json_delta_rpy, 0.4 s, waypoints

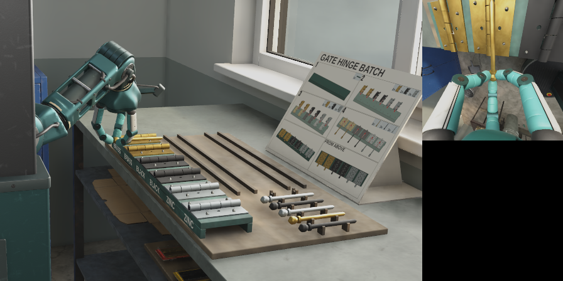R 391 -347 84, 34 -2 -94, -82 48 -31, 9, tips 0 -12 151, 12 7 151, -11 6 151. Base. Camera -1002 5 476, 89 -37 -26, -38 -93 5

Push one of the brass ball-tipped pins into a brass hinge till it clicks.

{"arm": {"position": {"x": 81.0, "y": 64.2, "z": -0.1}, "rotation": {"roll": -0.2, "pitch": -8.7, "yaw": 0.3}, "grip": 0.20, "thumb": {"thumb_x": 0.0, "thumb_y": 28.3, "thumb_z": -19.4}, "index": {"index_x": -34.0, "index_y": -21.0, "index_z": -31.0}, "middle": {"middle_x": 32.8, "middle_y": -18.9, "middle_z": -29.7}}}
